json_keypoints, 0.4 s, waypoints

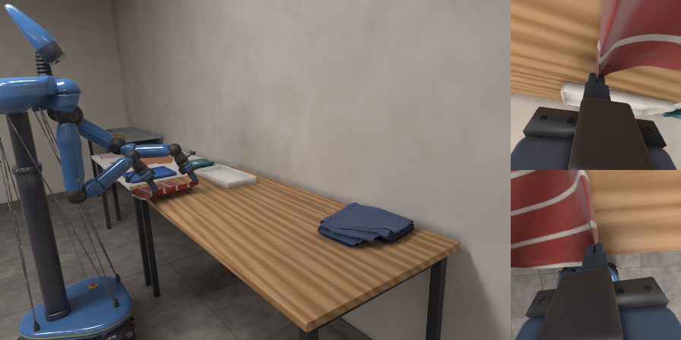R 440 -164 75, 44 3 -90, 7 -100 0, 2. L 687 -141 77, 48 4 -87, -8 100 0, 2. Base. Camera -123 -2042 628, 53 81 -24, 83 -56 -5
{"right": {"points": [387.7, -167.9, 183.1, 439.5, -153.3, 75.2, 440.9, -175.3, 75.2]}, "left": {"points": [628.6, -146.1, 181.5, 685.8, -130.3, 76.6, 687.6, -152.4, 76.6]}, "base": [0.0, 0.0, 0.000]}

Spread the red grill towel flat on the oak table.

{"right": {"points": [388.3, -163.8, 197.5, 443.0, -149.4, 91.2, 445.3, -169.2, 91.6]}, "left": {"points": [629.1, -131.3, 195.9, 687.9, -115.2, 92.1, 690.6, -135.0, 92.5]}, "base": [0.1, -0.1, 0.000]}
